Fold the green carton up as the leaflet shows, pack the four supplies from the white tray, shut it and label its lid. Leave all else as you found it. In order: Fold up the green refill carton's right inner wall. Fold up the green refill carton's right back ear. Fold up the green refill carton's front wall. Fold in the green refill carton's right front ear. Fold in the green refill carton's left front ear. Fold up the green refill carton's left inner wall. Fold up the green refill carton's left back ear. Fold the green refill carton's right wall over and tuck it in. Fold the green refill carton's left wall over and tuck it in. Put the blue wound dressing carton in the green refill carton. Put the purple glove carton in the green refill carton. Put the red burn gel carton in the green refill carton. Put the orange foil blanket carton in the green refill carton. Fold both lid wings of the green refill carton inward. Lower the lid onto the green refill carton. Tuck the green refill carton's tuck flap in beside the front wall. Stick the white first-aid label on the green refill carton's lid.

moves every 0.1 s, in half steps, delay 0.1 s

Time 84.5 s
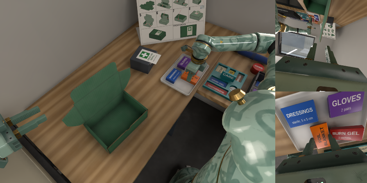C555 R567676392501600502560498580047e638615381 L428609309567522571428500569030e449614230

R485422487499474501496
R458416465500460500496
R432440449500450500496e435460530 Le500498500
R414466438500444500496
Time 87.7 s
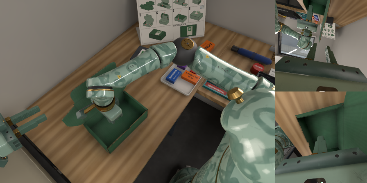C555 R474655326499600500428499569000e541595362 L427609309567522571428500569030e449614230

R579500577500498497500
R580504579
R580502579499498499500
R580502579500496500540
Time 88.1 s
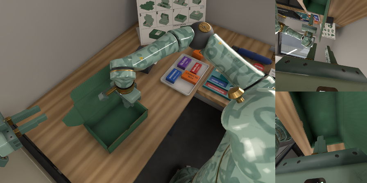C555 R491655342500600500427500568000e558594376 L427609309567522571428500569030e449614230

R581502580501496499540
R581502577501496499540
R581502577500496497526
R581502580
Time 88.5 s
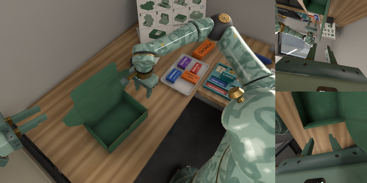C555 R508655359499600500425500566064e578594386 L428609309567522571428500569030e449614230

R580504579501498499500
R579504577501496499500
R581504577501496499500
R580502579501496499500
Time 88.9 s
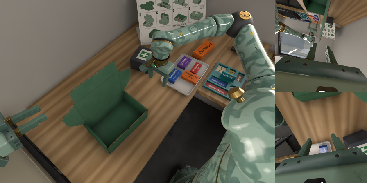C555 R524656375500600500423500564066e598597389 L428609309567522571428500569030e449614230

R580506576500496500500
R576514574500496500500
R565540562
R547560546501498499500
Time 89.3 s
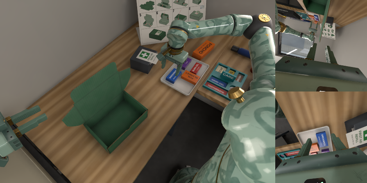C555 R540659391499600499421500561066e614602389 L428609309567522571428500569030e449614230

R524546524
R508516509501500499500
hold
hold
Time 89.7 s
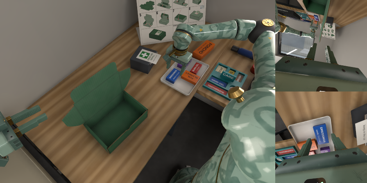C555 R545667395500600500421500561066e617604389 L428609309567523571428500569030e449614230

hold
hold
R504518504
R508536509500502500496
R507540507
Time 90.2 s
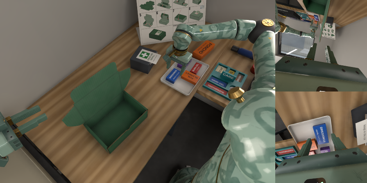C555 R545669396500600500421500561066e617606389 L428609309567522571428500569030e449614230

R504536502500502500495
R501528499500500500500
R500522500
hold
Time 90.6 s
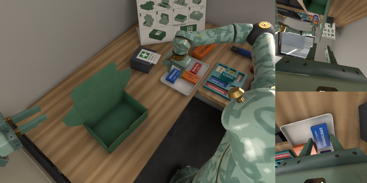C555 R546676397500600500421500562057e617608389 L428609309567523571428500569030e449614230

R501504499
R501498499
R501498499500500500496
hold
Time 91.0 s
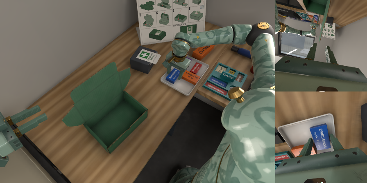C555 R546678397500600500421500562057e616608389 L428609309567523571428500569030e449614230

R500500500500500500496
hold
R501498499500500500496
hold
R500492500500500500496
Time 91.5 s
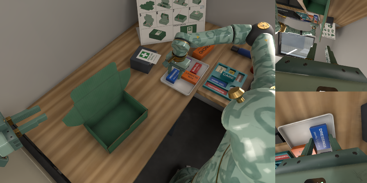C555 R546678397500600500421501562049e616608389 L428609309567523571428500569030e449614230

R500478500
R496452496500500500505
R492420488500502500500
R473412470
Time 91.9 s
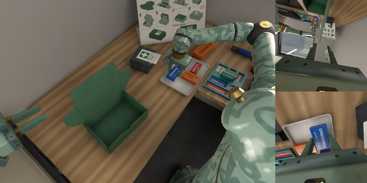C555 R545671396500600500422500562049e617607389 L428609309567523571428500569030e449614230

R450428448500504500500e453458505
R431454430
R423476421500504500500
R422492417500504500500
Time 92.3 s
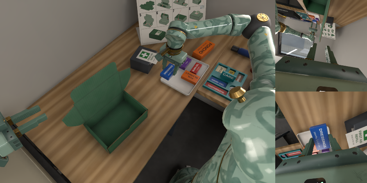C555 R532657383501600500423500564049e603598389 L428609309567522571428500569030e449614231

R419496417499504501500
R419496417499504501500
R419496417499504501500
R418496415499504501500
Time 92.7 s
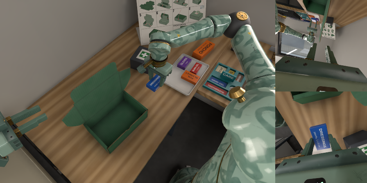C555 R514656365501600500425501567049e583596387 L428609309567523571428500569030e449613231

R419496417499504501500
R417494418500504503500
R417496418
R419496417
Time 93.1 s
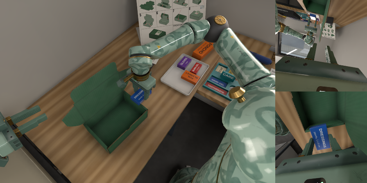C555 R499655350501600500427501568049e567595381 L428609309567523571428500569030e449613231

R419496417
R420496418
R419496420
R420504421
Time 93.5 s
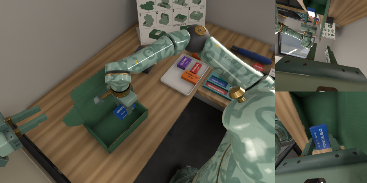C555 R480655331501600500427501568049e543595364 L428609309567523571428500569030e449613231

R424516426
R445518445499500501500
R473512473
hold
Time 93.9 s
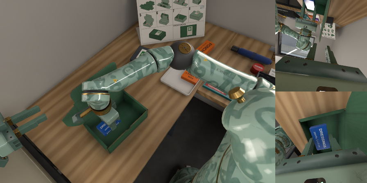C555 R468657319501600500427501568049e533598351 L427609309567522571428500569030e449613231

hold
hold
R500532500501502501500
R500566500
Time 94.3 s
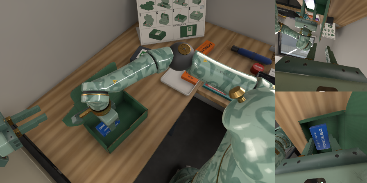C555 R468660319500600500428500569049e533599351 L428609309567522571428500569030e449613230

R500580500
R500574500
R500558500
R501536501500500500514
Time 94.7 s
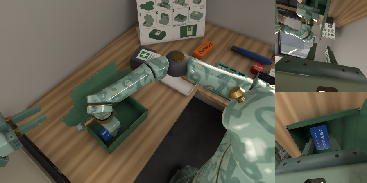C555 R468676319500600500428500569049e531608352 L427609309567523571428500569030e449614231

R503516500
R501504499
hold
R501490499
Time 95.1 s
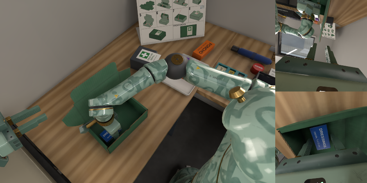C555 R468678319500600500428500569063e531610352 L428609309567523571428500569030e449613231

R504450499
R510406502
R527392518
R548406540
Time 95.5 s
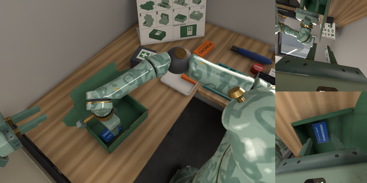C555 R470662320500600500428500569063e534600354 L428609309567522571428500569030e449613231

R569440567
R584474583
R589496592
R592502595501498499500
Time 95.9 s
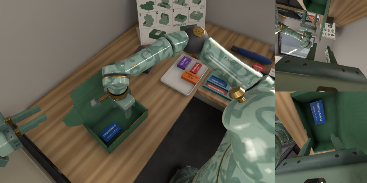C555 R484654334499600500428500569063e545594366 L428609309567522571428500569030e449614231

R593504594
R595504595501496499500
R595504595
R593504596500496497500
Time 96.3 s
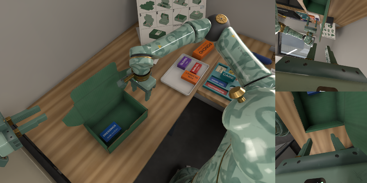C555 R506655357499600500426499567063e573594384 L428609309567522571428500569030e449614231

R593504596500496497500
R593504596500496497500
R592504598500496500500
R592504598500496500500
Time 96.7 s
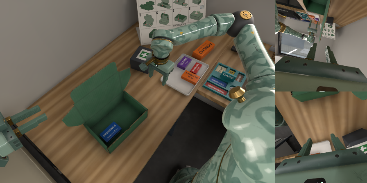C555 R525656377499600500424499565063e597596389 L428609309567522571428500569030e449614231

R592504598501496499500
R590504599
R589504598501496499500
R589506598
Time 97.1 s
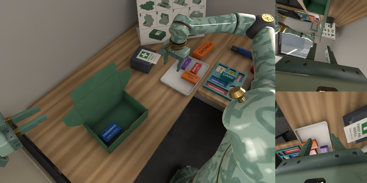C555 R541656395499600500423499563063e612599389 L428609309567522571428500569030e449614231

R588508596500496497500
R585514590
R571540578501498499500
R553564558
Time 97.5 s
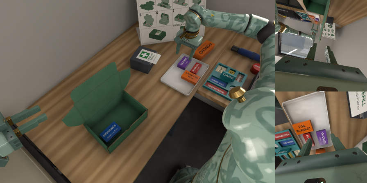C555 R559659414499600499421500561063e625604386 L428609309567522571428500569030e449614230

R530550533
R514520512
hold
R501498499501500499500
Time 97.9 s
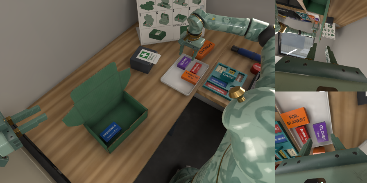C555 R564667420499600500421500561063e628608385 L428609309567523571428500569030e449613231

R500502500
R499520501
R499536501501500499496
R500542500
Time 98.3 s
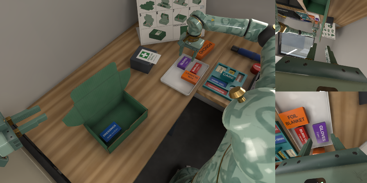C555 R564670420500600500421500561060e627608386 L428609309567523571428500569030e449613231

R500538500500500500495
R500530500
R501522499501500501496
R501510499
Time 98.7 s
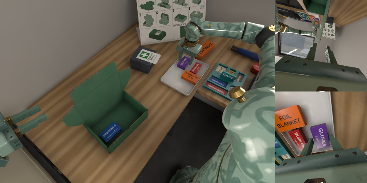C555 R564677420501600500421500561050e626610386 L428609309567523571428500569030e449613231

R501502499500500500496
hold
R500500500500500500496
hold
R501496499500500500496
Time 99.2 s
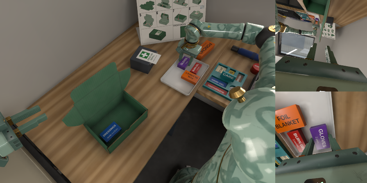C555 R564678420500600501421500561047e626610386 L428609309567523571428500569030e449613231

R501486499
R499468499
R495434491500500500505
R484406479500502500500
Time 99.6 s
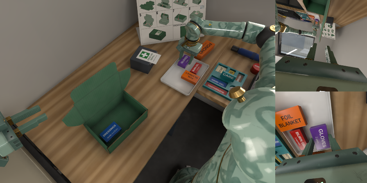C555 R564674420500600501421500561047e627609386 L428609309567523571428500569030e449614231

R464414454500504500500e486466502 Le499500499
R441436432500504500500
R427462417499504499500
R421480410499504499500
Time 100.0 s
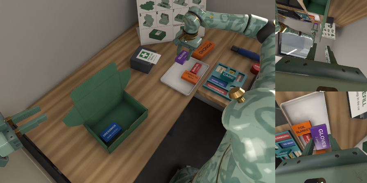C555 R552657407501600501423500563047e621602387 L428609309567523571428500569030e449613230

R421490407499504501500
R419494408499504501500
R419494408499506501500
R418494407
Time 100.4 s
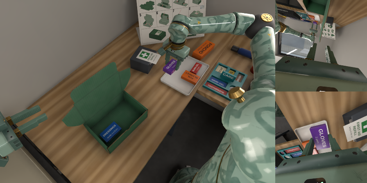C555 R535655388501600501425500566047e607598389 L428609309567523571428500569030e449613230

R418494407499504501500
R417496408499504501500e407482493
R415496410499504501500
R415498410
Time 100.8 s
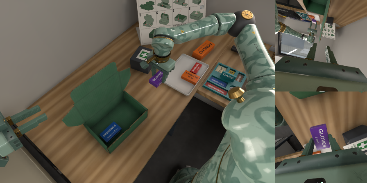C555 R517654369501600501427500568047e586594387 L428609309567523571428500569030e449614230

R414500411
R415502412
R414502411
R415506412
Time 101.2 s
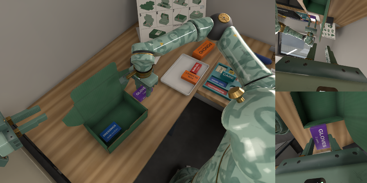C555 R499654350501600501427500568047e564593380 L428609309567523571428500569030e449614230

R417516418
R428524427
R457518456
R484508482
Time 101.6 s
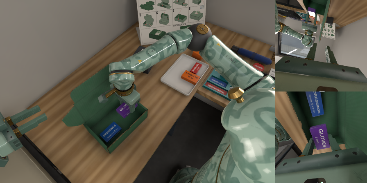C555 R485658337501600501427500568047e550595371 L427609309567523571428500569030e449614230

hold
hold
R497532506499502501500
R492566510
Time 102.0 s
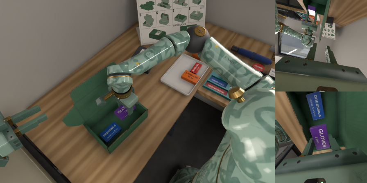C555 R484660336500600500427500569047e548598370 L428609309567522571428500569030e449613230

R495580510
R498574504
R501556499
R501538499500500500513
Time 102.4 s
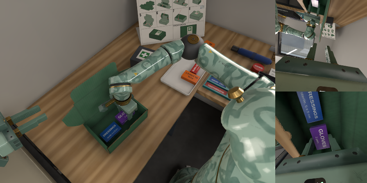C555 R484676337500600500428500569047e546607370 L428609309567523571428500569030e449614230

R500516500
hold
R501498499
R501490499
R504452499
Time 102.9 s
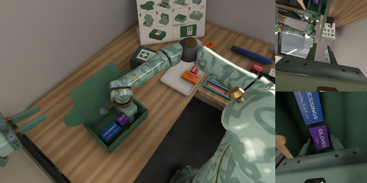C555 R483678337500600500428500569060e546608370 L428609309567523571428500569030e449614230

R508410500
R528394513
R550406528
R570440550
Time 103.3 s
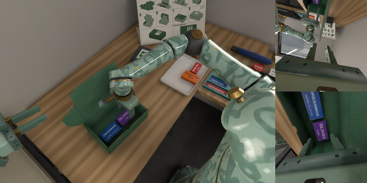C555 R486663338500600500428500569060e550599372 L427609309567522571428500569030e449614230

R586472565
R596494572
R598502575500498500496
R598504575500496500500
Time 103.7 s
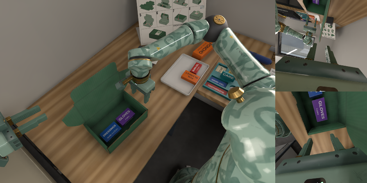C555 R505655353499600500428500569060e574594384 L428609309567522571428500569030e449614230

R601506576501496499500
R600506574500496497496
R598506575500494497500
R600504577
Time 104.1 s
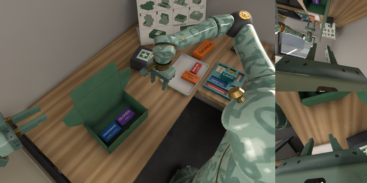C555 R523656367499600500426500567052e593596389 L428609309567522571428500569030e449614230

R600504574501496499500
R601506576501494499500
R598506575
R598506575500496497500
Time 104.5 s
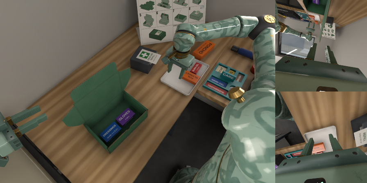C555 R547657384499600500423499563052e622603387 L428609309567522571428500569030e449614230

R598506575500494497500
R599508573501494499500
R593516569501496499500
R578542559
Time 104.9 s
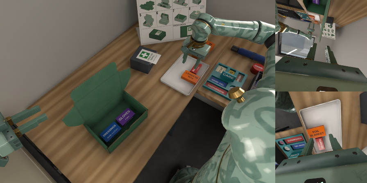C555 R567658400499600499420499561052e638612381 L428609309567522571428500569030e449614230

R557564545500498497500
R534548526
R514518509
hold
